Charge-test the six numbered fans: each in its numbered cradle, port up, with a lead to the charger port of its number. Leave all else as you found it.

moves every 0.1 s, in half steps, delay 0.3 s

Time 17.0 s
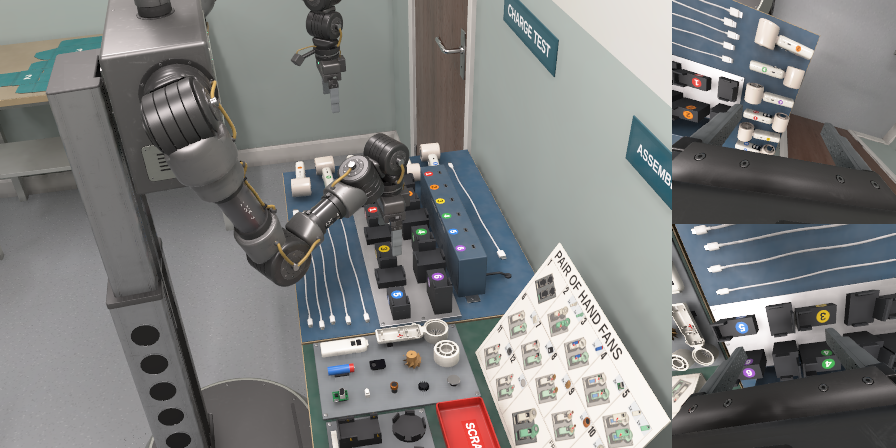C536 R513752581500600500479500598110e456722534 L481724702500600500480500598110e433631730

hold
R503498500501498498500
R515492503500492493500
R533480509499480482500
R556464519498464469500
R573448529498448456500
R584430542493432445500
R586412555489416435500
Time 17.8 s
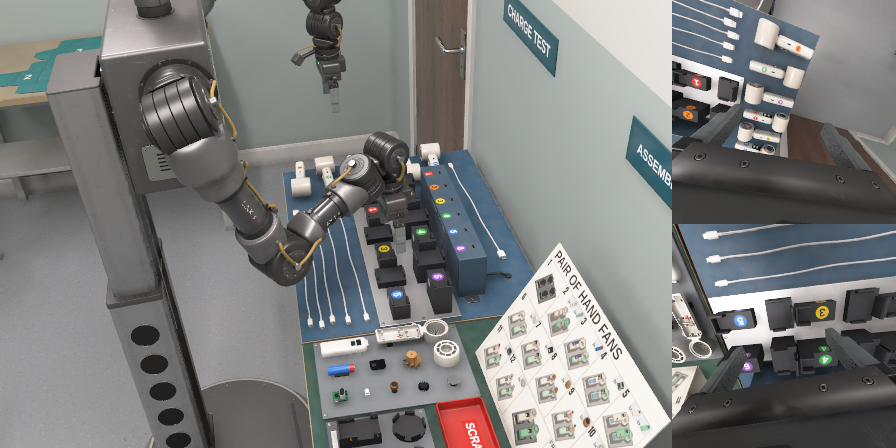C536 R517749583508600500470502595110e460721532 L481724703500600500480500598110e433631730

R576400568482402430500
R560392581476388425500
R535396588464378421500
R506412584454372421500
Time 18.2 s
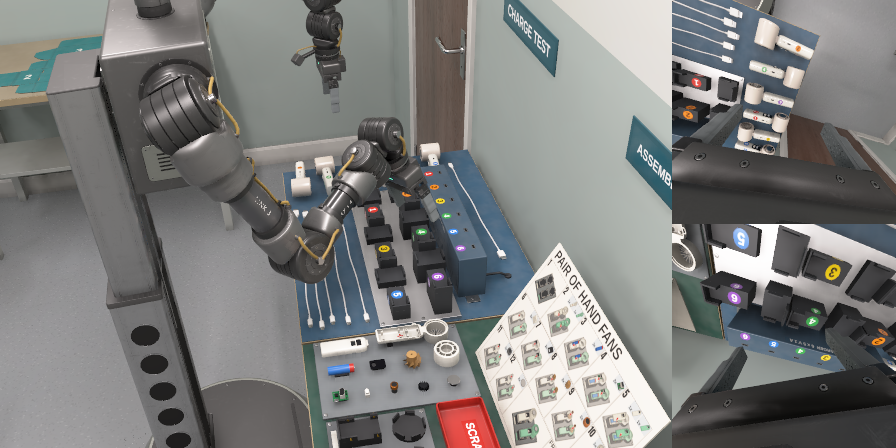C536 R531737590540592506438522575110e470718528 L481724703500600500480500598110e433631730

R481436566442368423500e597420435
R466462542432368428500e590412432
R462490512425372430500e584400430
R467510478420378434500e580386428
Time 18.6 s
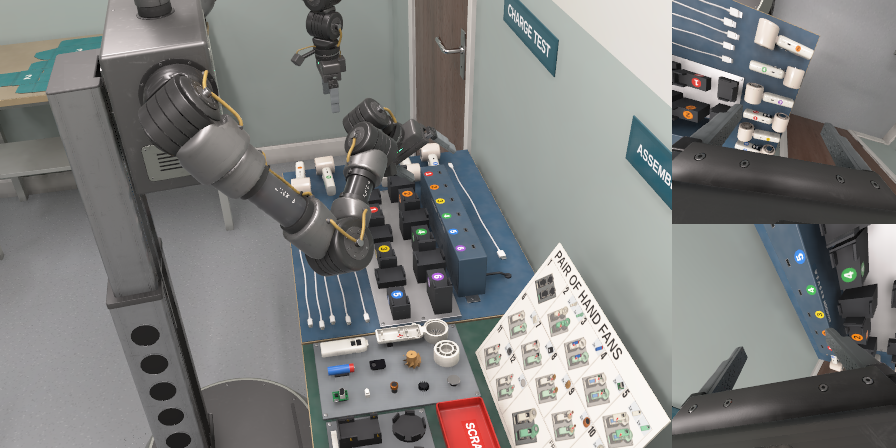C536 R539715608568564537434575493110e495702514 L481725703500600500480500598110e433631730

R478524442418386440500e569380426
R491528411416392446500e560370425
R501528384417400454500e546368427
R509526360420406464500e532368426
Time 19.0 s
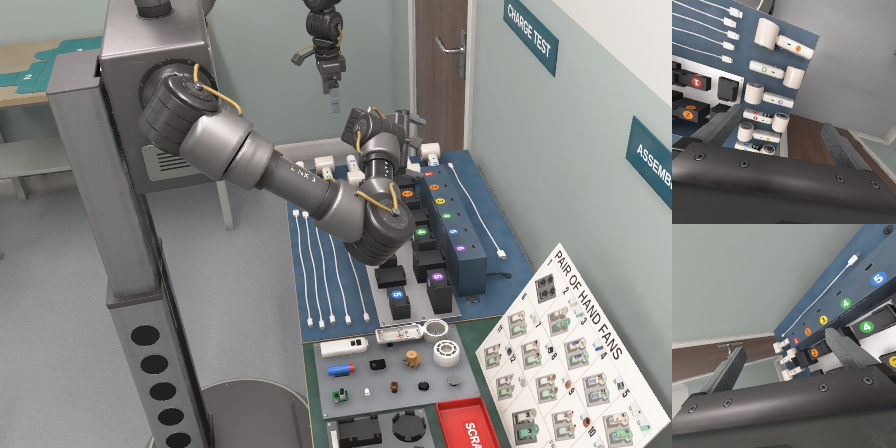C536 R533713610556559558500570429110e507687504 L481725703500600500480500598110e433631730

R510520341423412473500e519370427
R508510327426420483500e507376426
R504500322432428492500e496384430
R497490322438436499500e486396435
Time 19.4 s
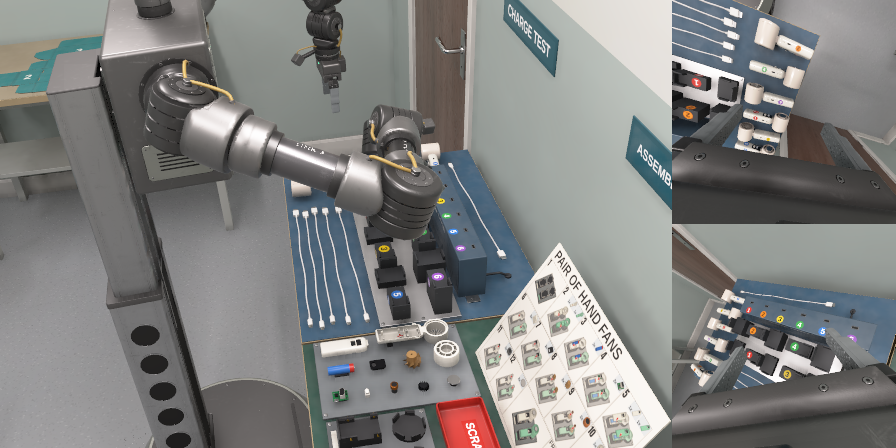C536 R532719585536578551575508435110e517655485 L481725703500600500480500598110e433631730

R488484330448444507500e479408440
R482478343455452511500e475420447
R476476363462460514500e474432454
R472474380471466516500e472442460
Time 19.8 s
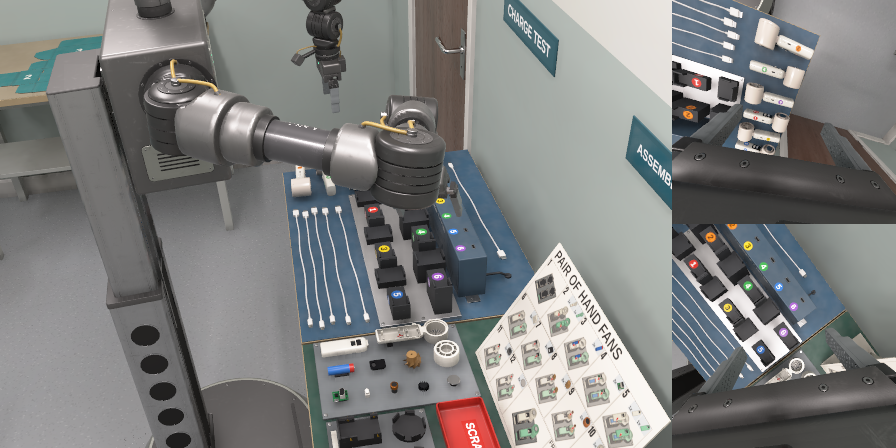C536 R533719554523593529595484474110e516639475 L481725702500600500480500598110e433631730

R471476402478472516500e473458463
R474478421484478515500e477466473
R479482440486484512500e484476481
R486488462491490508500e489482487
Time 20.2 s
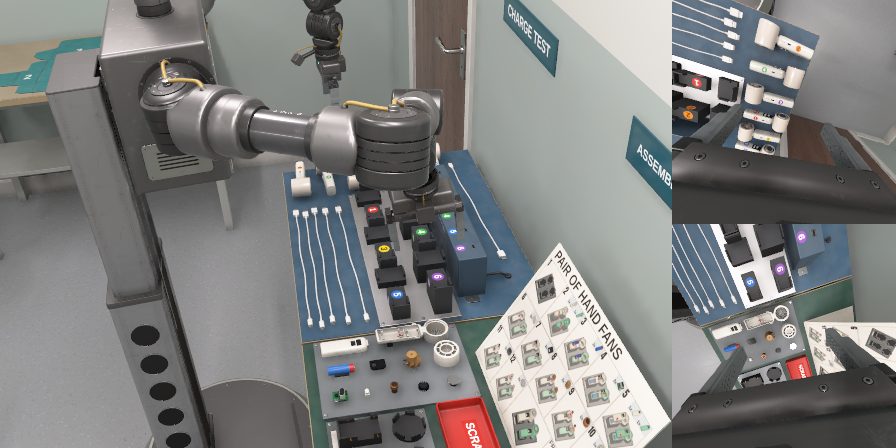C536 R528715526510599509599490507110e510625464 L481725702500600500480500598110e433631730

R491494481e493488492 L500500500
Re498496499
R500498500
hold
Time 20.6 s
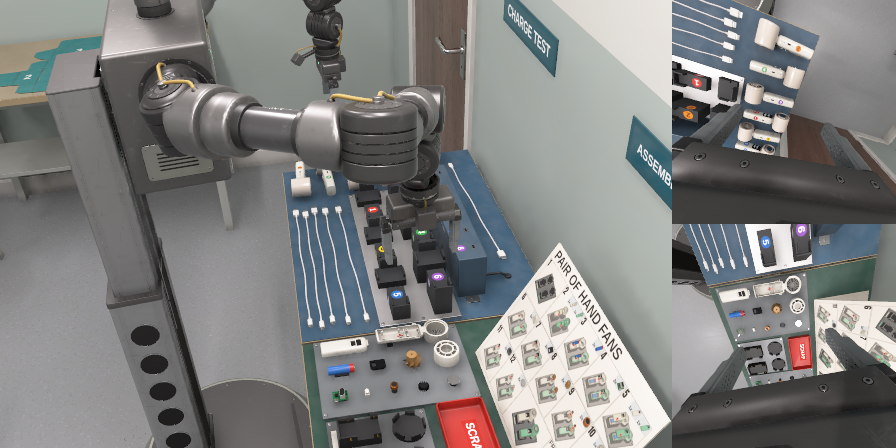C536 R524711512500600500598500520110e506619459 L481724702500600500480500598110e433631730

hold
R500502500 L500502500
R500514500e500514500 L500514500e500514500
R500530500e500530500 L500530500e500532500
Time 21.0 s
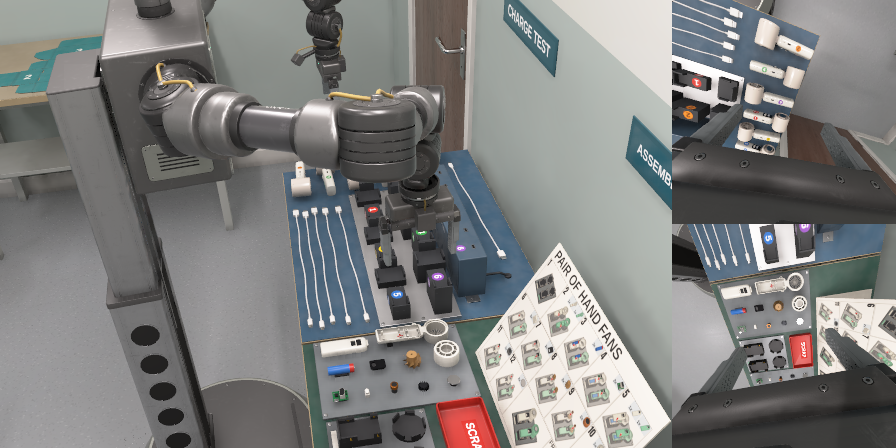C536 R524711512500600500598500520110e506619459 L481724702500600500480500598110e433631730

R500548500e502546501 L500546500e500546500
R502554501e502550501 L500552500e503546500
R500550500e502548501 L500550500e500546500
R500542500e500542500 L500544500e500542500
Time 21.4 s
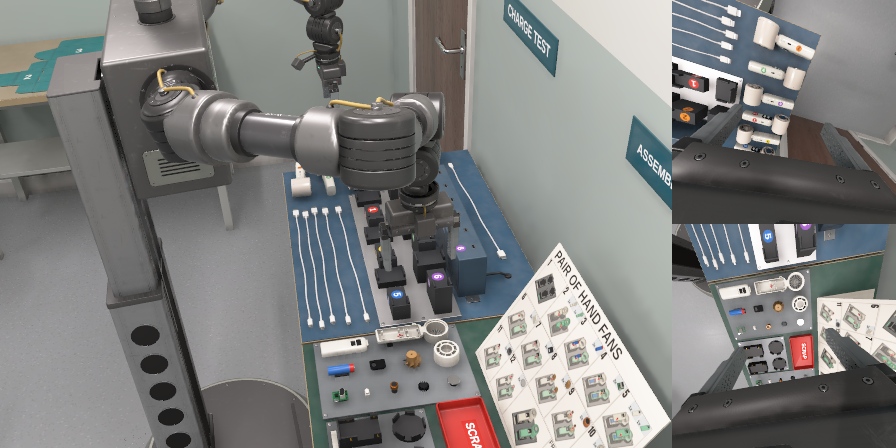C536 R524717512500600500598500520110e506625459 L481730702500600500480500598110e433636730

R500540500e500540500 L500540500e500542500
R498540499e500540500 L498540499e500540500
R498530499e498534499 L500530500e497534500
R500514500e497520498 L500516500e497522500
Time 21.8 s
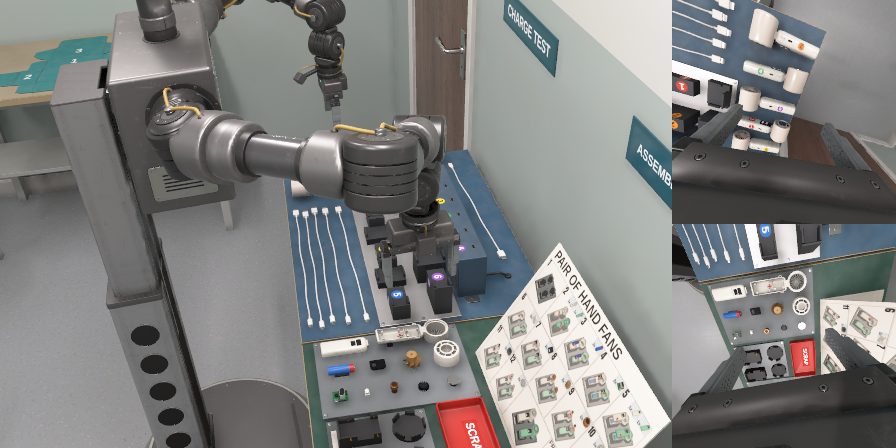C536 R524726512500600500598500520110e506634459 L481739702500600500480500598110e434645730

hold
hold
hold
hold
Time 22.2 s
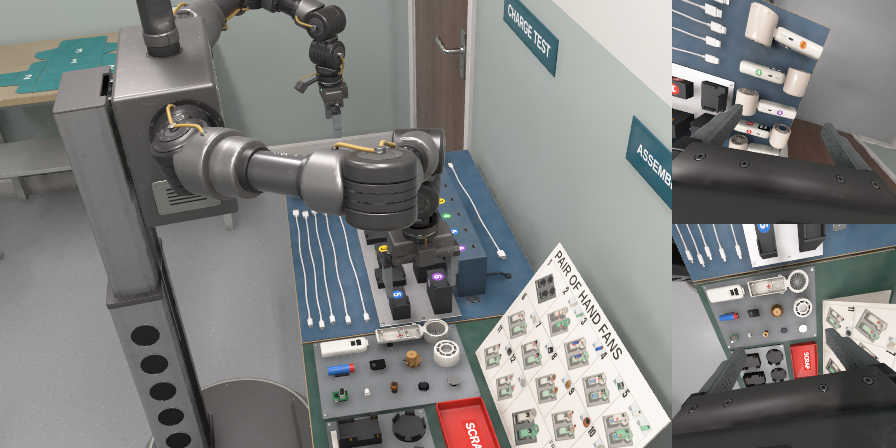C536 R524730512500600500598500520110e506638459 L481744702500600500479500598110e433650730

hold
B500500495
B500500482
R498500499 L501498498 B500500464
R498502496 B501500448
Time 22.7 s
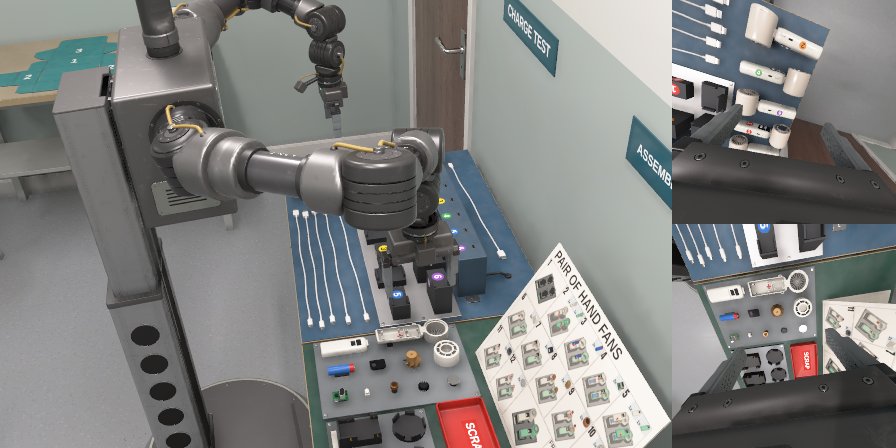C536 R524730512500600500598500520110e506638459 L481743702500600500480500598110e433650730

L503498495 B501500437
R501502494 L503500495 B501500431
R499500497 B500500432
B500500437
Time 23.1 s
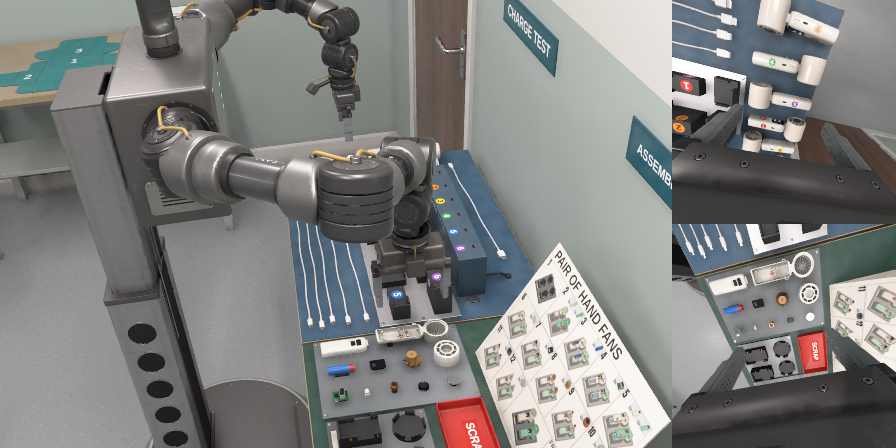C536 R518730502500600500599500511110e495638450 L492743695500600500488500599110e447650726

B500500448
B501500462
R501500503 L499500504 B501500480
R503500503 B498500488
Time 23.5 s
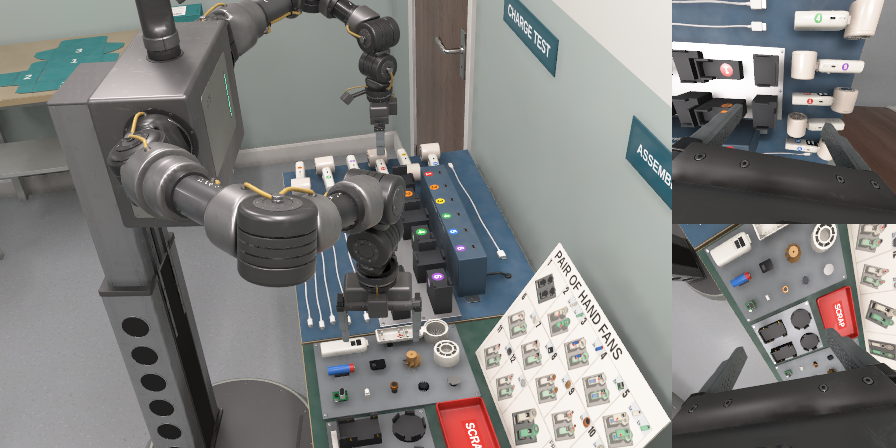C536 R500730477500600500599500490110e464638431 L517743671500600500510500600110e482650711

R503500505 L498502506 B492500482
L498500501 B488500470
B487500467
R495500495 B492500478
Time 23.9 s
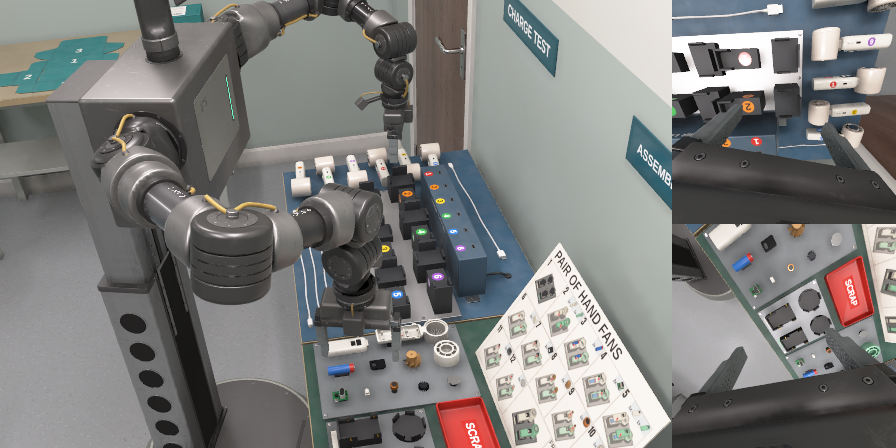C536 R494730471500600500599500484110e458638428 L522743664500600500516500599110e487650707

hold
R507500503 L505504505
hold
hold
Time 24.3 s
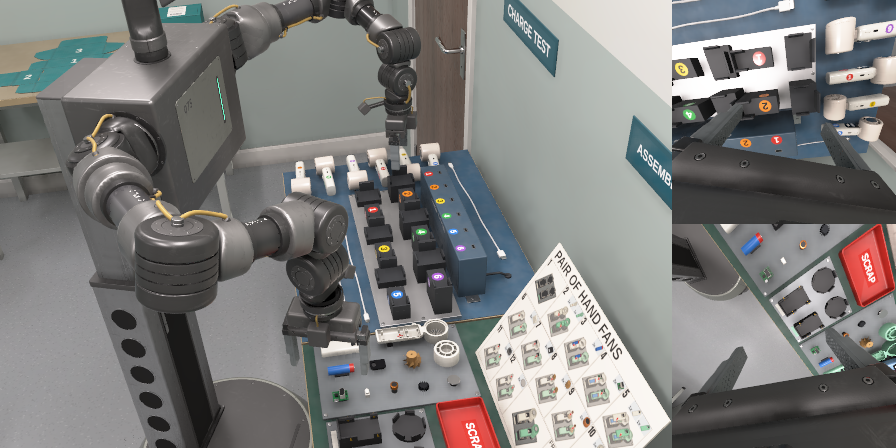C536 R480730465500600500597500476110e442638425 L523743655500600500524500597110e493650701

hold
hold
hold
hold
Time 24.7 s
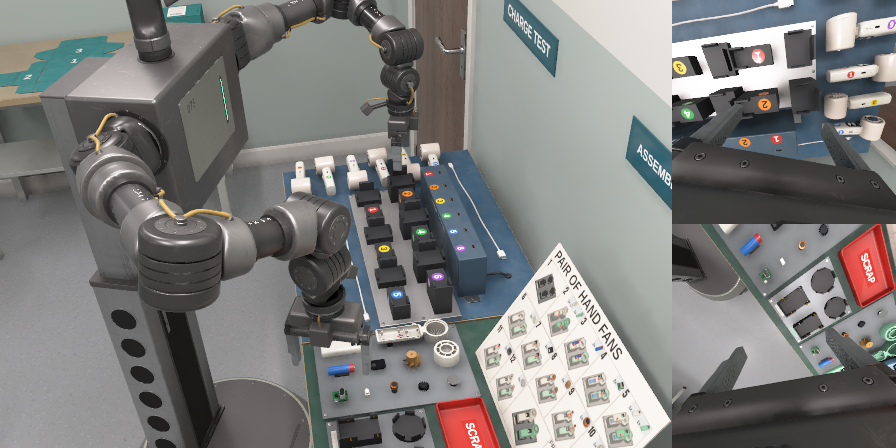C536 R482730466500600500597500476110e443638425 L525744656500600500523500597110e493650701

hold
hold
hold
E495491
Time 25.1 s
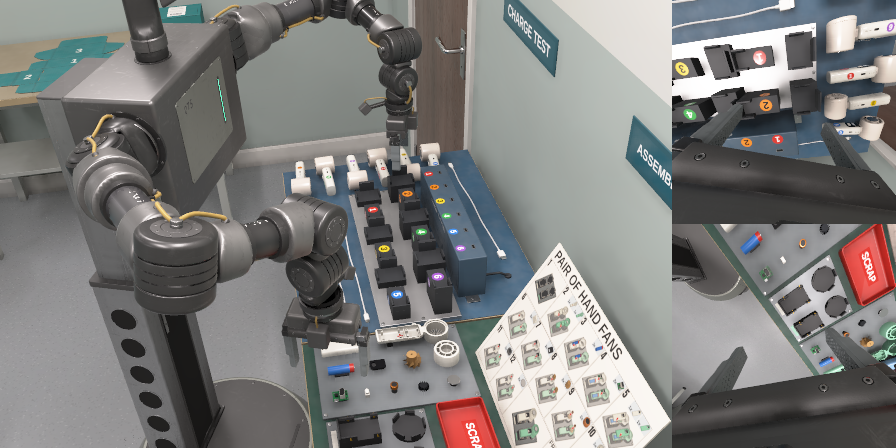C536 R482730465500600500597500476110e443638425 L524743656500600500523500597110e493650701

E486476
E480464
E482468
hold
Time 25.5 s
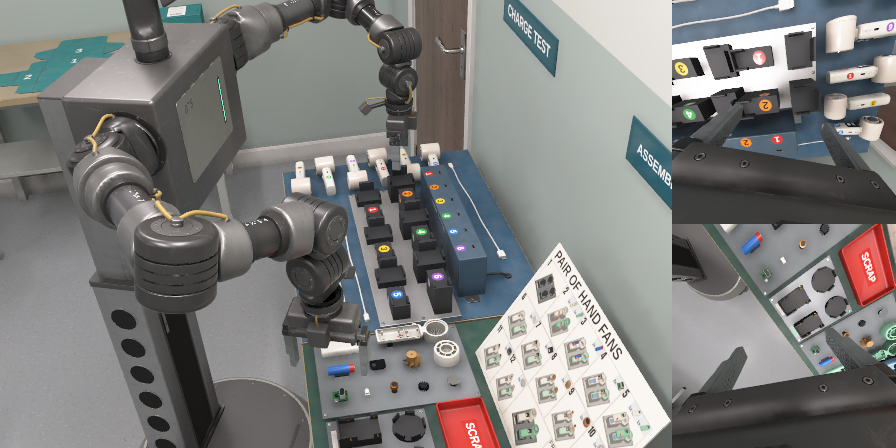C536 R481730465500600500597500476110e443638425 L524743656500600500523500597110e493650701

hold
hold
hold
hold
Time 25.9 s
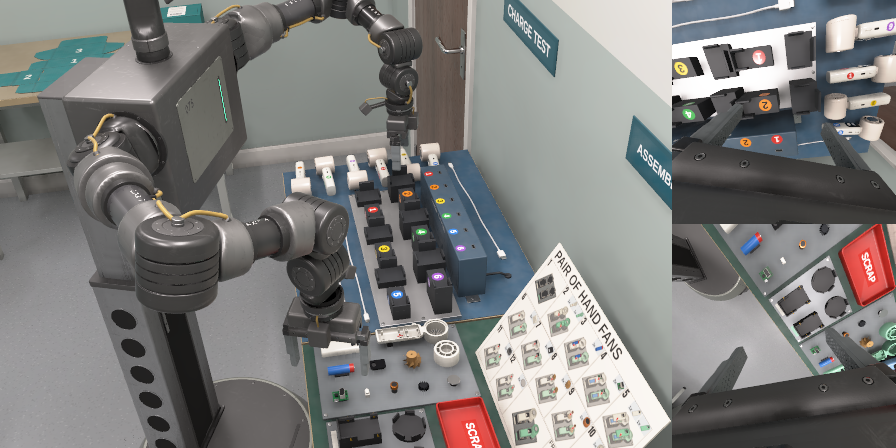C536 R482730466500600500597500476110e443638425 L524743656500600500523500597110e493650701

hold
R502504500504500496493 L477512511495514491500
R504508502507500495482 L449526523490528483500
R502512504509500491500 L419540537487540474500
R501512506511500491474 L405546544485546470493
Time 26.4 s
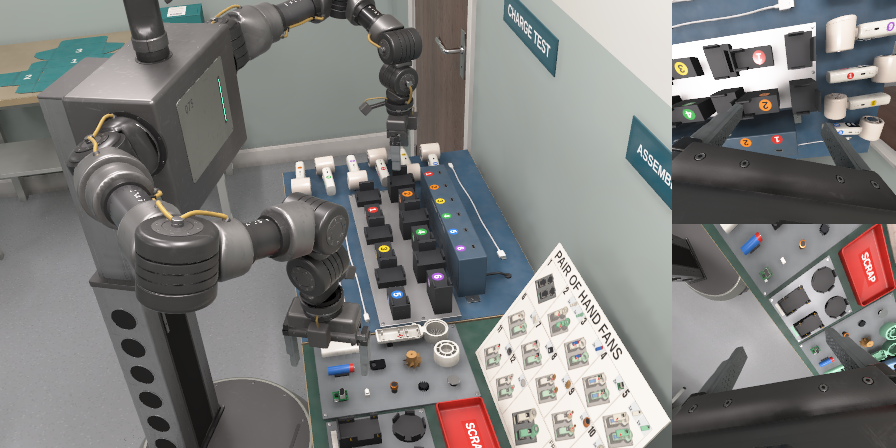C536 R482730465501600501597500476110e442638425 L523744656502600499526501597110e491650703

R502510504511500491500 L396550549487548470500
R504508502509500493490 L396548551489548473479
R502508500507500495500 L395544555494548477500
R502508500504500496490 L395540559498548482484
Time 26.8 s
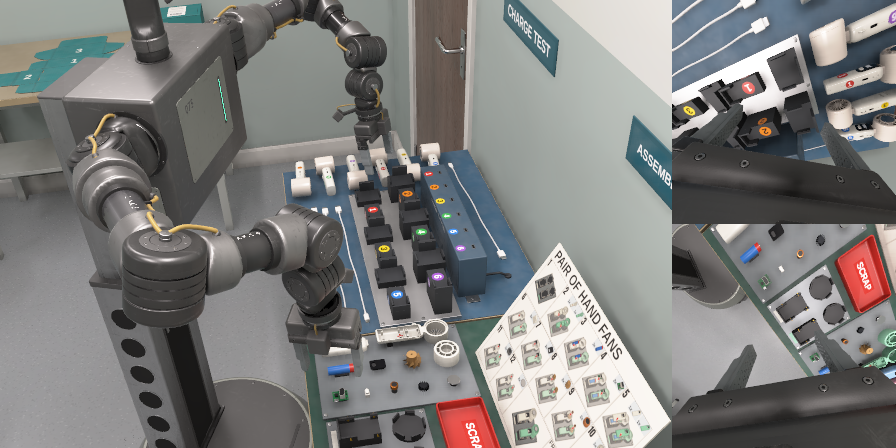C536 R483732466506600508597496476082e437642422 L506753664518598487554501584103e465656720

L392534563501550488500
R502500500502500498490 L390530570507552495482
L391522574514554502500
R500498500500500500491 L393516577519554508489e434474501
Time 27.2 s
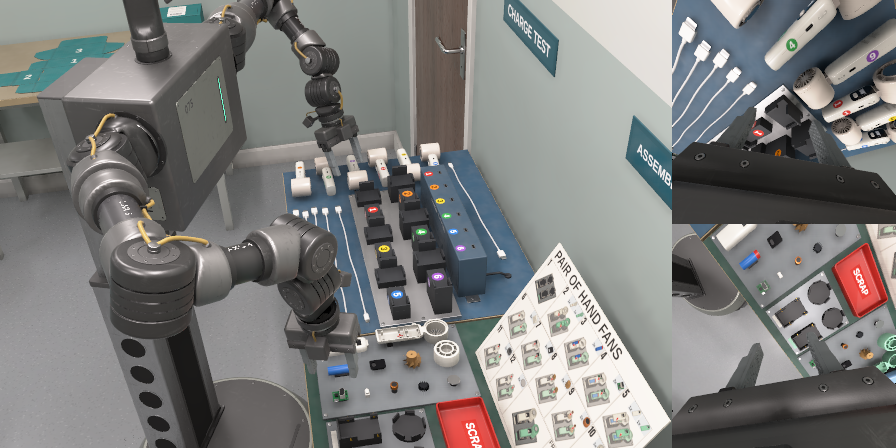C536 R483734466509599511597494476062e435643420 L487760674524595479576495565073e443655726

L410508570521550512500e454478499
R500498500498500502493 L424506564523544515500e474480499
R500498500 L444508552521536514500
R500498500498500502496 L460512538517528514500
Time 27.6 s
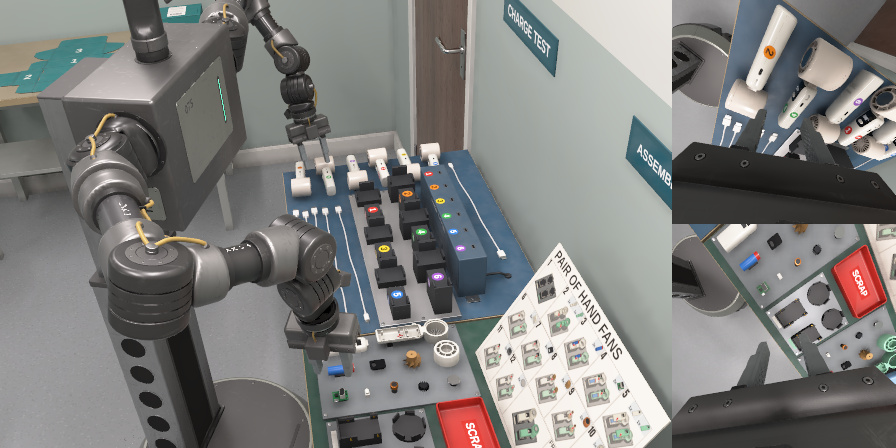C536 R483734467509599511597494476043e435643420 L464765691513598482595493530048e423649728

R498498498 L477514526511518509500
L488514515508510505500
L493512505504504502500
L496508502
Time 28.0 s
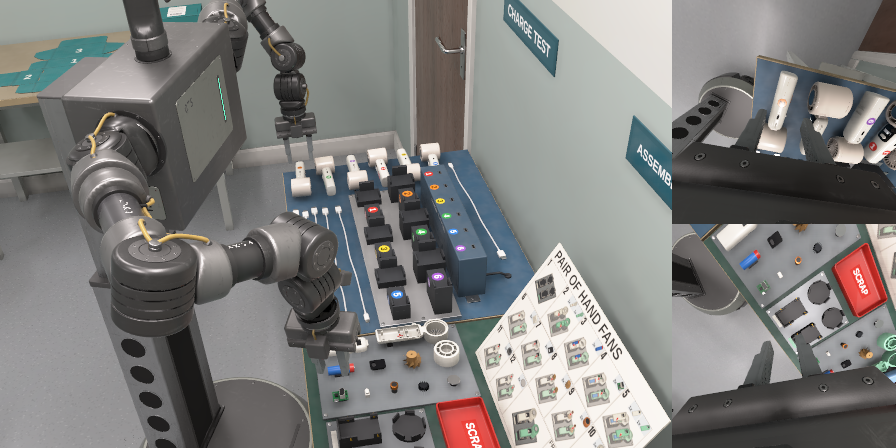C536 R483733467508599510597494476032e436643421 L455766698502600491599499510048e423647728

L500504500
hold
hold
hold
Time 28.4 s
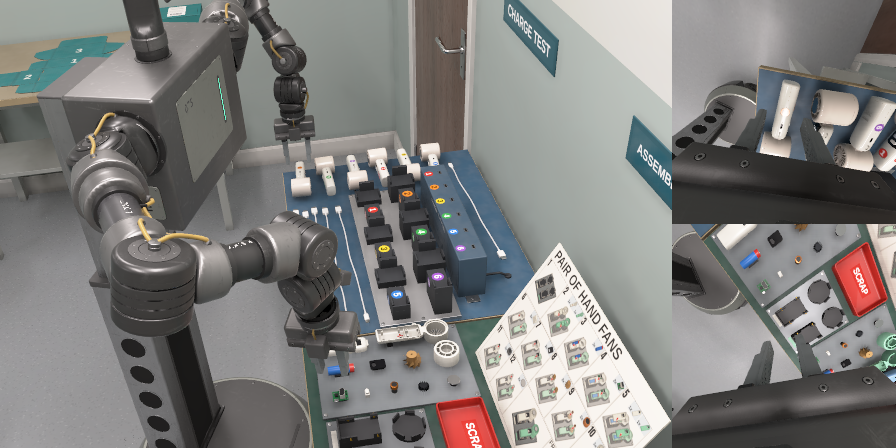C536 R483733466508599510597494476032e435643421 L454768700501600493600500507048e426648728

L502520500
L504540502502500500497e555516498
L504550502e567520497
L500546500e559520494
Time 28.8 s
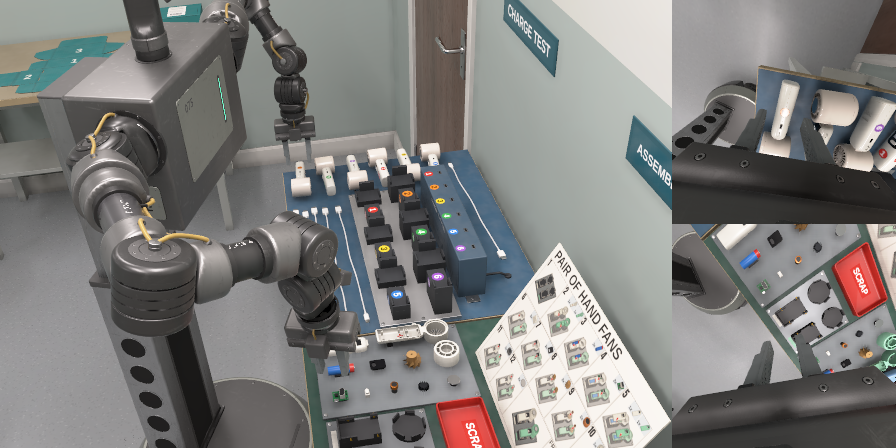C536 R483733466508599510597494476032e435643421 L454769700501600493600500507048e426648728

L500532498500500500496e541518494
R498498500 L498518500500500500467e528510499
L498508500
L500502500
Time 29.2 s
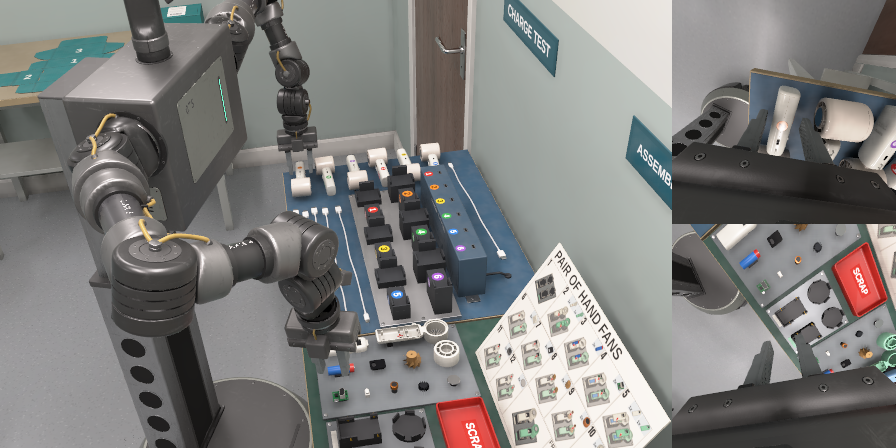C536 R483733466508599510597494476032e435643421 L455779700500600494600500507041e439652727

hold
L500498500
L498474496498504500500e482480500
L497446490498512498500e466458502
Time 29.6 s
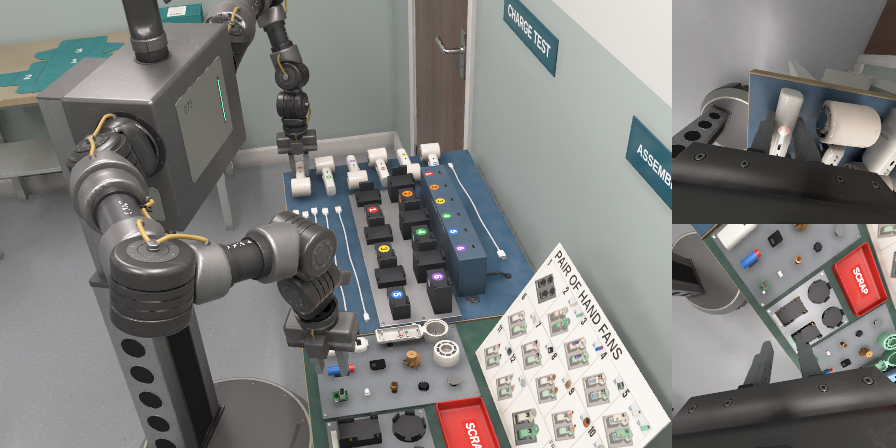C536 R483733466508599510597494476032e435643421 L454779700500600494600500507026e440652727

L495426473494532497500e451452503
L494424459490550497500
L504438448488564497500
L512456447488568497500
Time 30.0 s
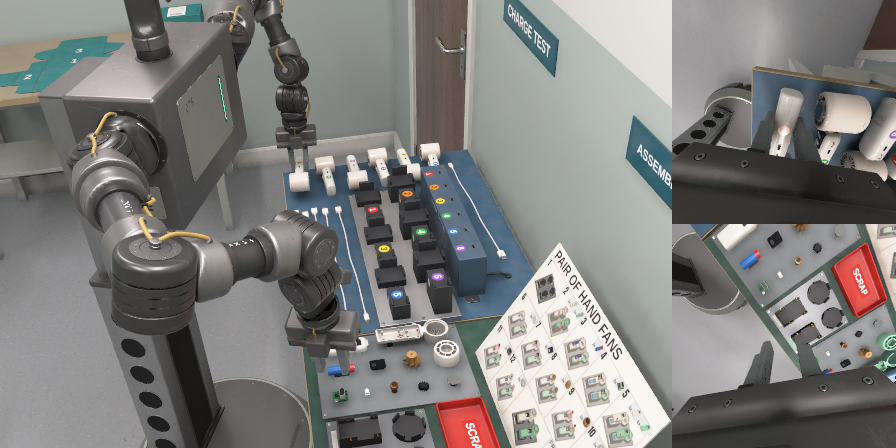C536 R483733467508599510597494476032e435642421 L454773699500600493600500501026e437649727

L522472448489570495500
L532478449489572495500
L542482450491572493500
L550482451493570493500
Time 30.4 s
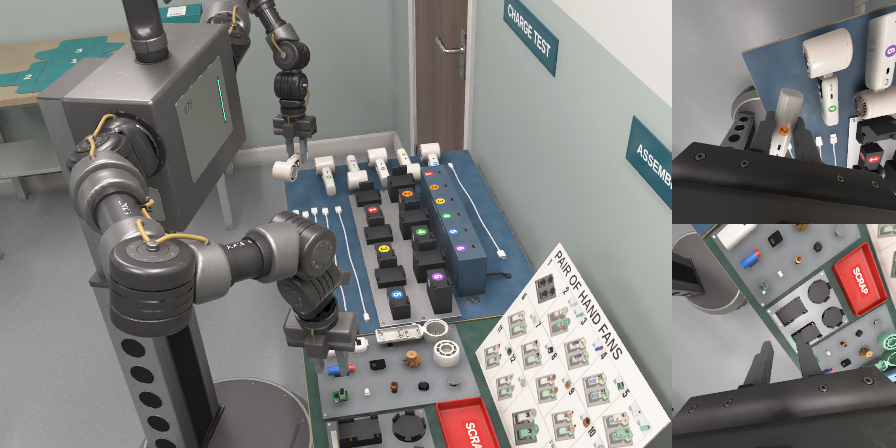C536 R483733466508599510597494476032e435643421 L456761687498599485588495453026e432643727

L557482454493570491500
L565480455493570491500
L573480456495570491500
L579478456497570490500
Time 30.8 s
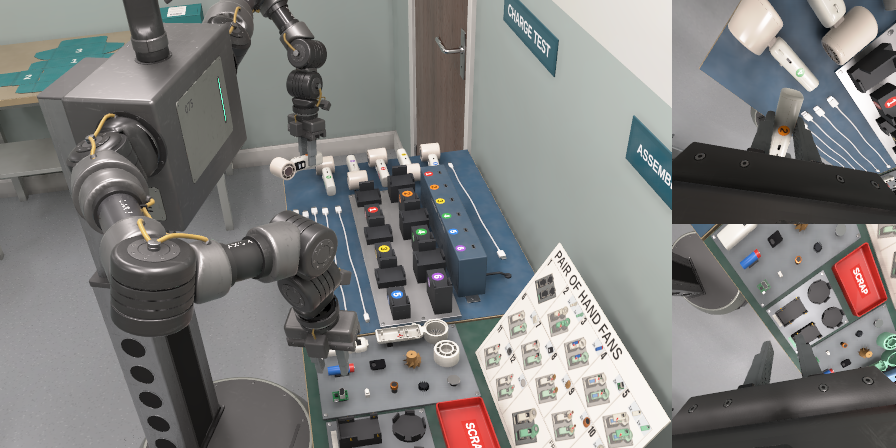C536 R483733466508599510597494476032e435643421 L465757678494598482555488417026e441648727

L583478459497570490500
L585478461499570490500
L589478460499572490500
L591478460501572488500e589526462
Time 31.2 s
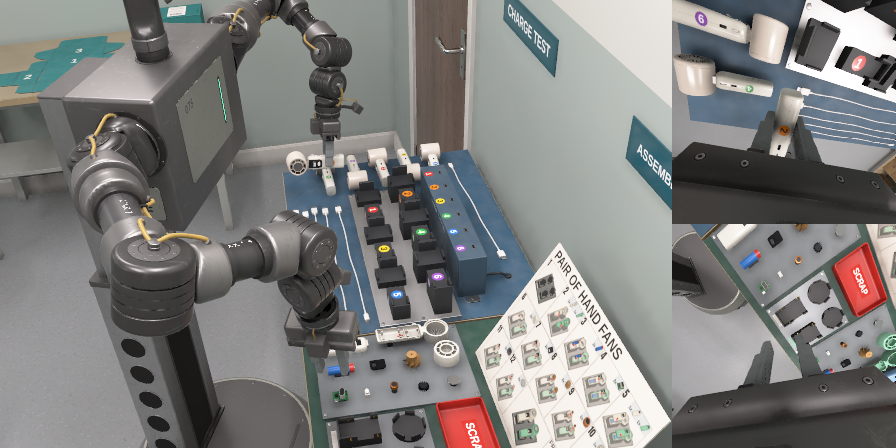C536 R483733466508599510597494476032e435643421 L479754670492598482514483402026e450653725

L589480460503570488500e589518456
R500500500 L589480462503570488500e586508453
L583484461503570490500e584506447
L581488461505570489500e583488445
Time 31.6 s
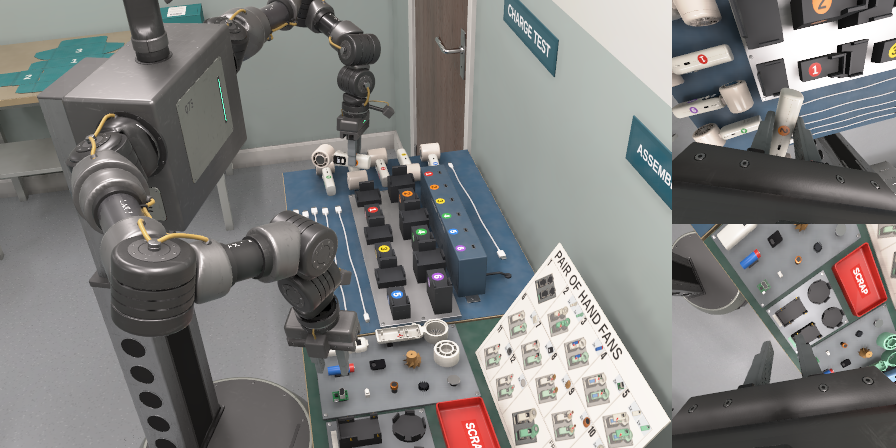C536 R483733466508599510597494476032e435643421 L496749663492599486464484408026e466660719

L577494458505572489500e581478441
L573498460505570489500e575468440
L563508461507568491500
L552518464507562491500
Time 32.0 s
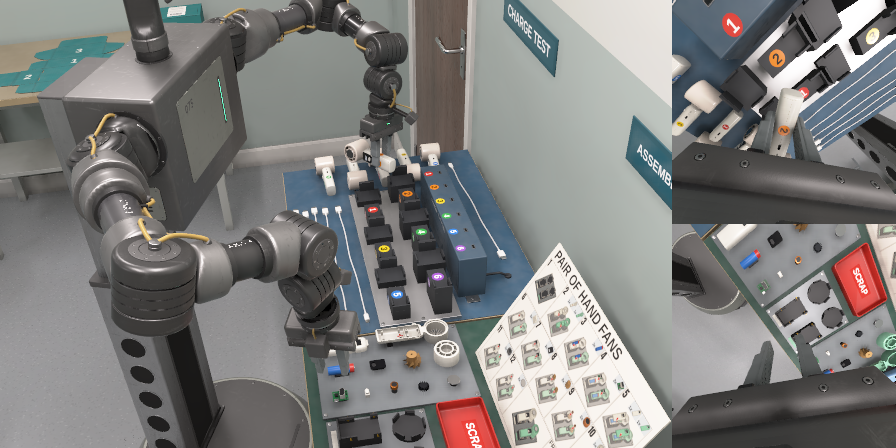C536 R483733467508599510597494476032e435643421 L513747655494600492424490436026e483661709

L535528472505548492500
L524530481503534494500
L511528489502518496500
L505520494500508498500
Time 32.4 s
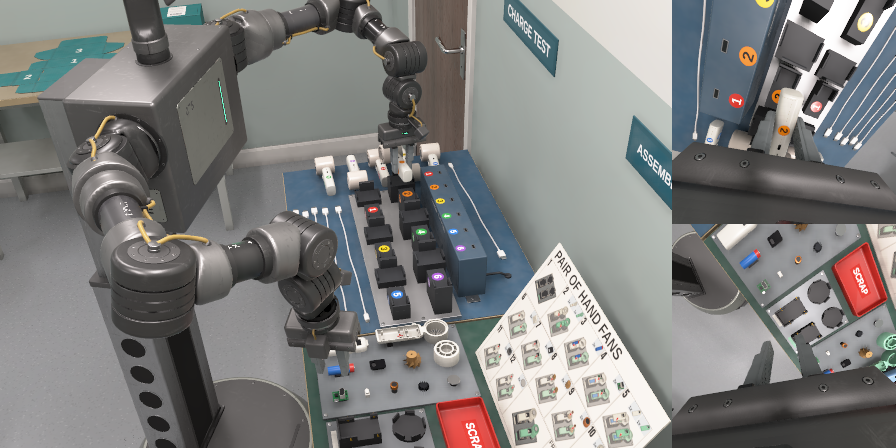C536 R483733466508599510597494476032e435643421 L525749647498600499403498476026e497657697

L500514498500502500500
L498508500
hold
hold
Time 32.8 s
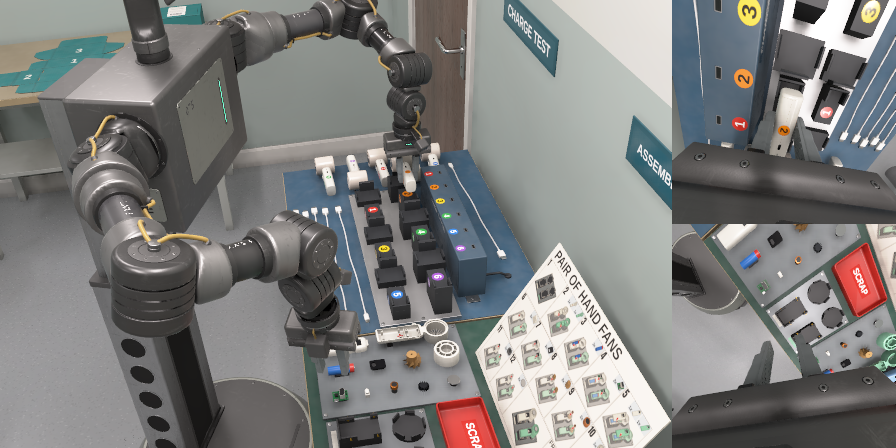C536 R483733466508599510597494476032e435643421 L528754645500600499401500488026e500660693

hold
L500516502
L500532502502500498500
L498536502
L498528500
